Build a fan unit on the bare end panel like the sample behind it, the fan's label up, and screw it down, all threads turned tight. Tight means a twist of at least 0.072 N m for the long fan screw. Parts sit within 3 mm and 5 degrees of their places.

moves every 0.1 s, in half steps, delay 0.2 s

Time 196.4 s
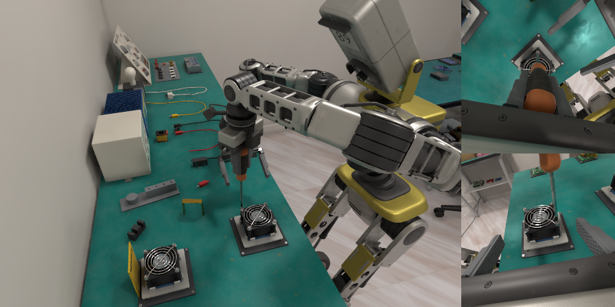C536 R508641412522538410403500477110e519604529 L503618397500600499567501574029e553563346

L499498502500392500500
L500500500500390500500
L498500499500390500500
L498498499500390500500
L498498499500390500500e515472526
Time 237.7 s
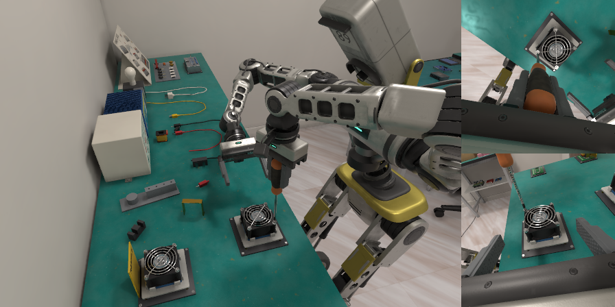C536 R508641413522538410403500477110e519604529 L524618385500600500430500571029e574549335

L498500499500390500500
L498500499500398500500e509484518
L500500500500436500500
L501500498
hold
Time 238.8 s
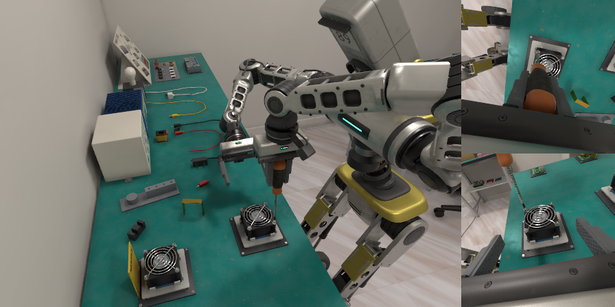C536 R508641412522538410403500477110e519604529 L523618384500600500402500478029e578542342

L501506503500588500500
L502504501500608500500
L502504501500612500500
L501504498502612501500
L501504498500612500500
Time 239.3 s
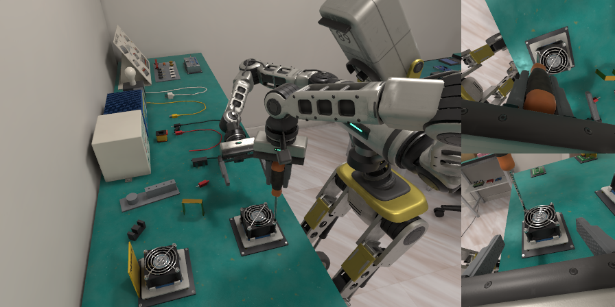C536 R508641413522538410403500477110e519604529 L524619385500600500409500541029e575547337

L500504500500612500500
L500504500500612500500e488530479
L501504498502614501500
L501504498502614501500
L501504498502612501500e489530484
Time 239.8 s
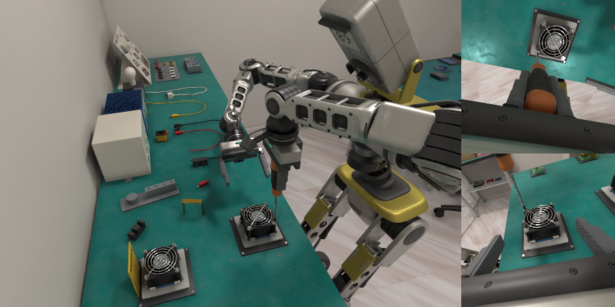C536 R508641412522538410403500477110e519604529 L524619384500600500489501599029e570556331

L501504498500612500500
L500504500500612500500
L499504497502612501500
L499504497502614501500e489528488
L498504499502614501500
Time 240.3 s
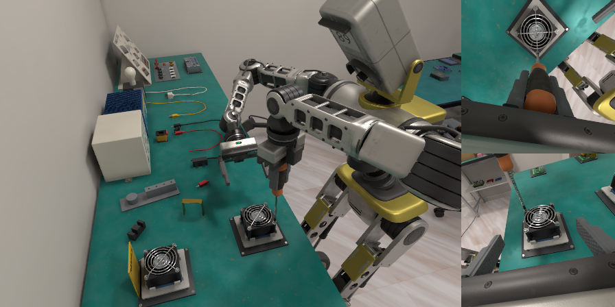C536 R508641413522538410403500477110e519604529 L524620384500600499580501560029e567564327

L498504499500612500500
L498504499500612500500e490526492
L498504499502612501500
L497504501502612501500
L497504501501614498500e491524497
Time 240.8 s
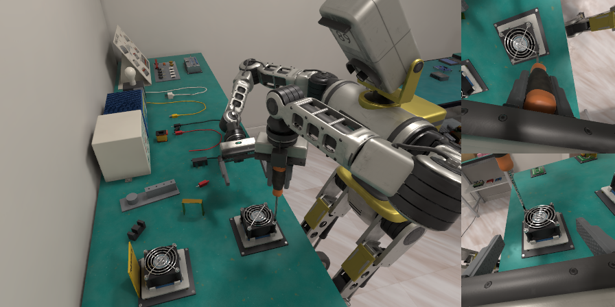C536 R508641413522538410403500477110e519604529 L524620384500600499592500461029e564571324

L497504501501614498500
L497504501502612501500
L497504501502604501500
L499496502500560500500
L499488502500508500500e501490503
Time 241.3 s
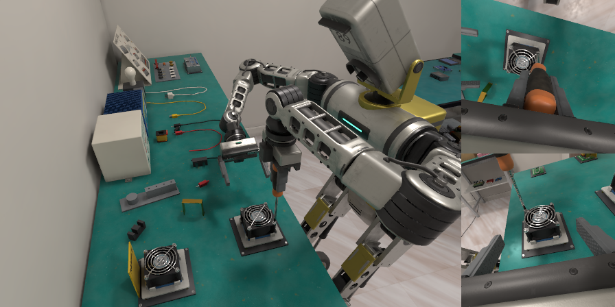C536 R508641412522538410403500477110e519604529 L523620384500600500514500401029e561577324

L500488500502452501500e508480501
L501496498502410501500e511480499
L503500499500394500500
L502498501500392500500
L502498501500390500500e511474504
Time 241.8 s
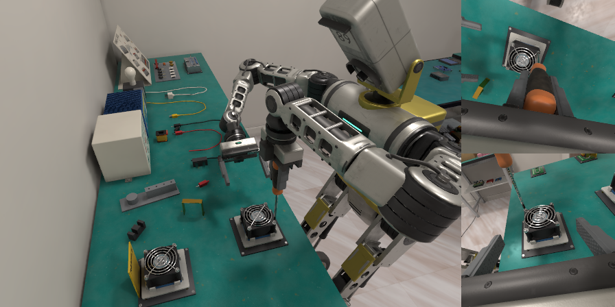C536 R508641412522538410403500477110e519604529 L523618384500600500541500409029e562575324

L502500501500390500500
L502500501500390500500
L502500501502390501500e513474504
L500500500500390500500
L502498501500390500500
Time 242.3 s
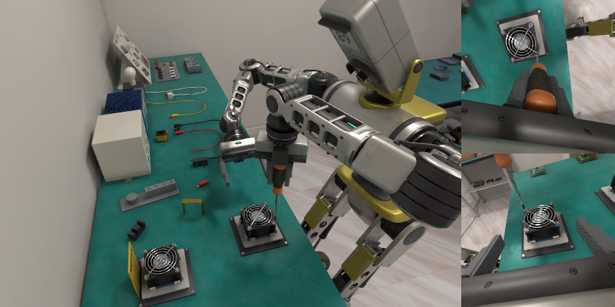C536 R508641412522538410403500477110e519604529 L524618384500600500599500488029e564569325

L499498502500390500500e513472511
L499500502500390500500
L499500502500390500500
L499500502499390502500
L500498500500390500500e516466516
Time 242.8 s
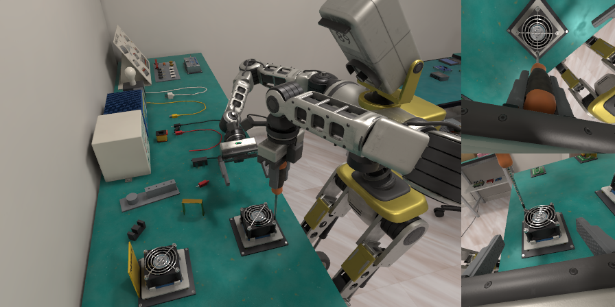C536 R508641412522538410403500477110e519604529 L524618384500600500562500579029e568562327

L499498502500390500500
L499498502500390500500
L500500500500390500500
L498500499500390500500e515468524
L498500499500390500500
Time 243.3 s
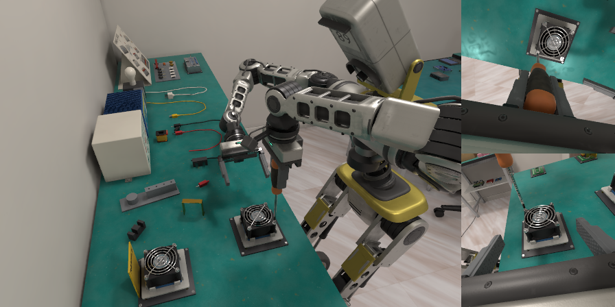C536 R508641413522538410403500477110e519604529 L524618384500600500464500593029e572554331

L498498499500390500500
L498498499500390500500
L498498499500390500500
L498500499500398500500e517468537
L498500499500436500500
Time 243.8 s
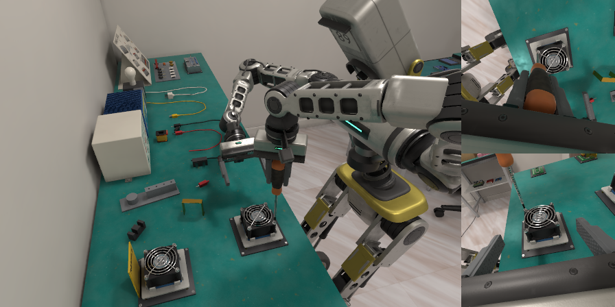C536 R508641412522538410403500477110e519604529 L523618384500600500401500517029e576546337

hold
L500500500500498500500
hold
hold
L502508501
L502514501498506499500
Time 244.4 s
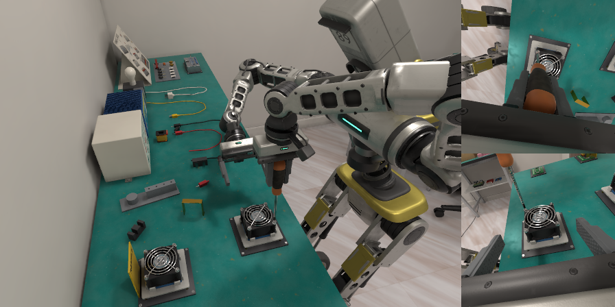C536 R508641412522538410403500477110e519604528 L523618384500600500402500479029e578542343

L500512500498544499500
L500506500500588500500
L500504500500608500500
L503504499500612500500
L503504499500612500500
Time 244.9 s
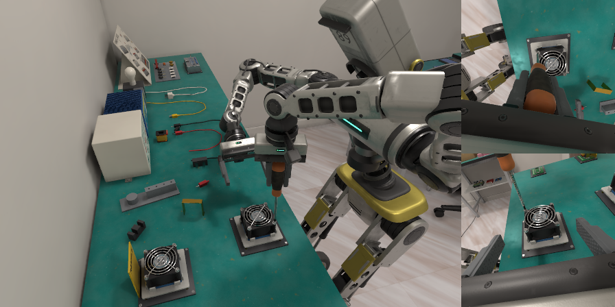C536 R508641413522538410403500477110e519604529 L523620385500600500402500521029e576545340

L501504498500614500500
L501504498501614498500e485532476
L501504498500612500500
L501504498502612501500
L501504498502612501500
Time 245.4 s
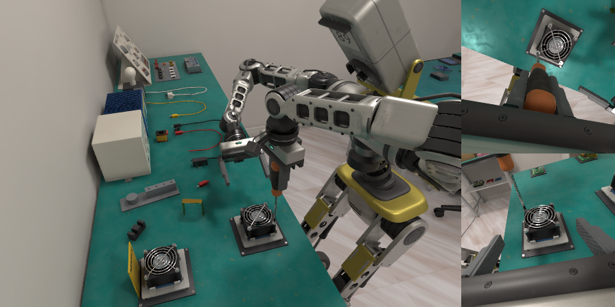C536 R508641412522538410403500477110e519604529 L524620385500600499469501595029e572553332

L499504497500614500500e487530483
L499504497500614500500
L499504497500612500500
L499504497502612501500e489528488
L499504497502612501500
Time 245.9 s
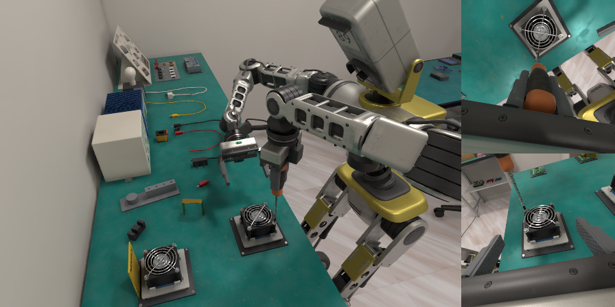C536 R508641413522538410403500477110e519604529 L524620384500600499566501575029e568561327

L498504499500612500500
L498504499500614500500
L498504499503614499500e490528492
L498504499503612499500
L498504499502612501500
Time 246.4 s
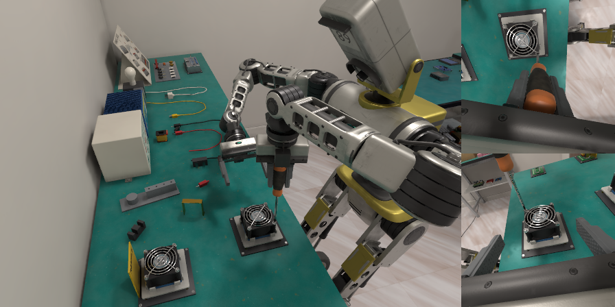C536 R508641413522538410403500477110e519604528 L524620384500600499598500481029e565569325

L497504501500614500500e491524495
L497504501501614498500
L497504501501612498500
L497504501503604499500
L500496500502562501500e498506499
